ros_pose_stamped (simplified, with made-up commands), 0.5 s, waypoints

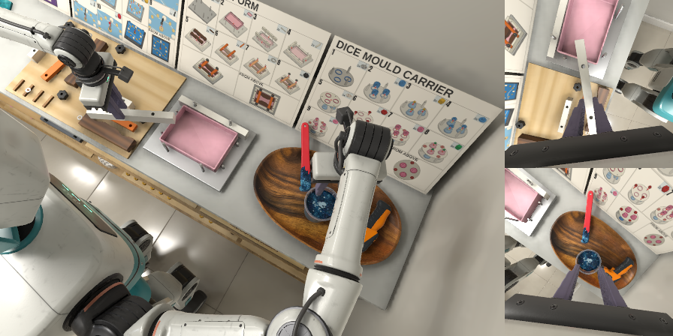R 515 -363 212, 0 -1 -100, 63 -78 0, 45. L 361 202 134, 0 2 -100, -81 -59 0, 19. Base. Camera 238 -361 962, 25 21 -94, 64 -77 0
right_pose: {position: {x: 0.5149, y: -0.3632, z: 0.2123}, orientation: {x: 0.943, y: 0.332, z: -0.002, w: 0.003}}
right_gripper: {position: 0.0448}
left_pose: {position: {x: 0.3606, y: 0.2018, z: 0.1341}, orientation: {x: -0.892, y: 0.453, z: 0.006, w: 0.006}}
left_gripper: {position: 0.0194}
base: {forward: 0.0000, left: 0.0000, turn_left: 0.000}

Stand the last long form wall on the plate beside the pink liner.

right_pose: {position: {x: 0.5147, y: -0.3633, z: 0.2121}, orientation: {x: 0.943, y: 0.332, z: -0.001, w: 0.002}}
left_pose: {position: {x: 0.3809, y: 0.0367, z: 0.1223}, orientation: {x: -0.765, y: 0.644, z: -0.001, w: -0.001}}
left_gripper: {position: 0.0004}
